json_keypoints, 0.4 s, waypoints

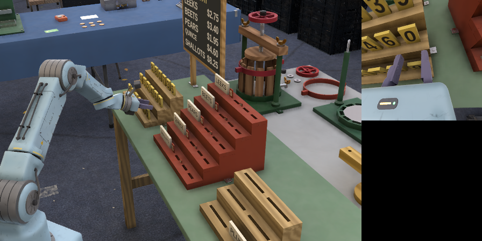R 784 19 84, 71 -61 -37, -65 -76 0, 40. Base. Camera -555 -861 893, 77 42 -48, 47 -88 -3
{"arm": {"points": [699.6, 91.5, 128.6, 803.6, 41.4, 84.4, 764.7, -3.7, 84.2]}, "base": [0.0, 0.0, 0.000]}

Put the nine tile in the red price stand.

{"arm": {"points": [699.9, 94.3, 98.0, 804.4, 44.7, 54.4, 765.9, -0.7, 54.5]}, "base": [-0.1, -0.1, 0.000]}
